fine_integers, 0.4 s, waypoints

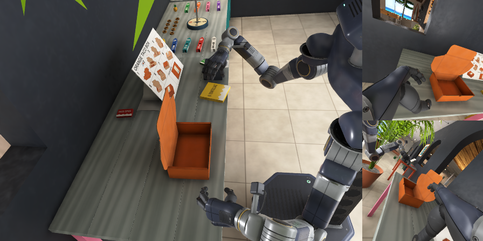R 464 -277 168, 18 47 -87, 31 81 50, 96, tips 15 -36 106, 21 130 107, 4 130 108, -13 128 106, -30 122 87. L 441 311 185, 13 -81 -57, -99 -17 1, 48, tips 14 -15 124, 24 -78 125, 6 -79 125, -10 -41 67, -21 -39 60. Base. Camera 412 684 874, 18 -69 -70, -98 -14 -12
46360,-27662,16814,5341,28984,7783,9600,1523,-3614,10639,2100,13002,10673,382,13009,10842,-1252,12786,10616,-3000,12181,8665,44145,31141,18509,17938,-15126,9375,4839,1447,-1520,12418,2404,-7831,12528,640,-7887,12538,-1024,-4061,6693,-2144,-3910,5968,0,0,0

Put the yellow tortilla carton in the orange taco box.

46712,-30138,14314,10420,28112,6372,9600,1493,-3425,10779,2096,12763,10806,365,13043,10811,-1268,12972,10547,-2987,12430,8404,44224,31106,18454,17940,-15126,9374,4770,1465,-1581,12418,2398,-7697,12530,631,-7709,12531,-1027,-4067,6665,-2067,-3915,5922,18,9,3
